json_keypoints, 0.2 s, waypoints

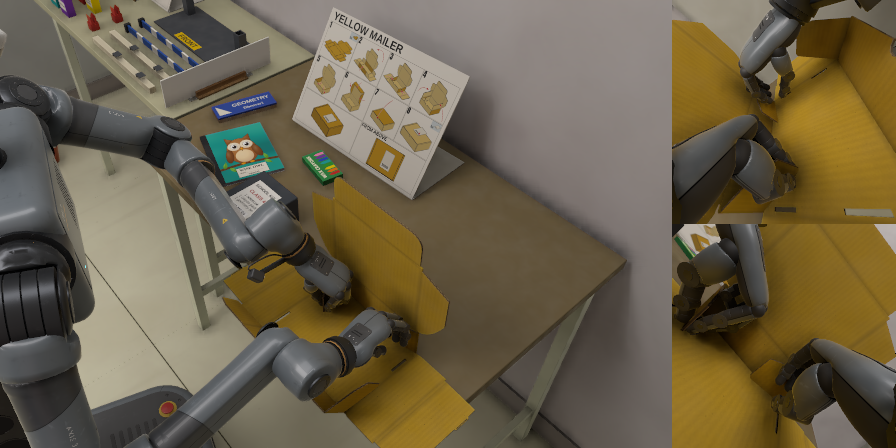R 568 -273 864, 53 3 -84, 76 42 50, 15, tips 17 31 123, 25 62 125, 6 62 125, -14 63 121. L 518 -141 838, 11 10 -99, -67 74 0, 0, tips 14 -29 123, 23 -45 123, 6 -43 122, -14 -43 56. Base. Camera 231 -826 1833, 28 64 -72, 92 -40 0
{"right": {"points": [504.1, -277.0, 965.3, 555.0, -280.7, 855.4, 581.3, -266.3, 872.5], "thumb": [16.9, 31.2, 123.3], "index": [24.9, 62.1, 124.8], "middle": [5.6, 62.4, 125.1], "ring": [-14.0, 62.7, 121.1]}, "left": {"points": [504.8, -153.0, 957.1, 510.8, -133.4, 838.5, 524.3, -148.2, 838.4], "thumb": [14.5, -28.5, 123.0], "index": [23.3, -44.6, 122.8], "middle": [5.6, -42.7, 121.7], "ring": [-13.6, -43.5, 55.8]}, "base": [0.0, 0.0, 0.000]}

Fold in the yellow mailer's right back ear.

{"right": {"points": [510.9, -291.8, 970.8, 554.6, -292.5, 857.7, 580.0, -272.9, 873.0], "thumb": [17.0, 31.5, 123.2], "index": [24.8, 62.7, 124.8], "middle": [5.6, 63.1, 125.4], "ring": [-14.5, 63.1, 121.2]}, "left": {"points": [507.3, -148.8, 937.4, 512.9, -129.8, 818.6, 526.6, -144.8, 818.6], "thumb": [17.3, -41.3, 120.4], "index": [23.3, -39.7, 120.8], "middle": [5.6, -41.9, 121.4], "ring": [-13.5, -43.0, 56.0]}, "base": [0.1, 0.0, 0.000]}
